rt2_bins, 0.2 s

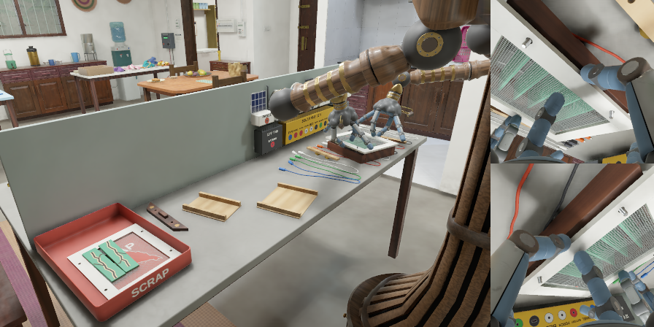R 483 -367 873, 10 42 -90, 22 87 43, 12, tips 0 -16 179, 146 0 158, 0 16 179, -146 0 158. L 529 -178 873, -8 -32 -95, 23 92 -33, 36, tips 0 28 179, 146 0 157, 0 -28 178, -145 0 159. Base. Camera -245 1143 1397, 69 -61 -39, -67 -74 -3

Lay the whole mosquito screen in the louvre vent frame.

0 128 127 122 128 128 128 255 128 127 128 128 128 128 128 129 128 128 128 128 128 128 121 128 128 128 227 128 129 128 128 128 128 128 127 128 128 128 128 128 128 128
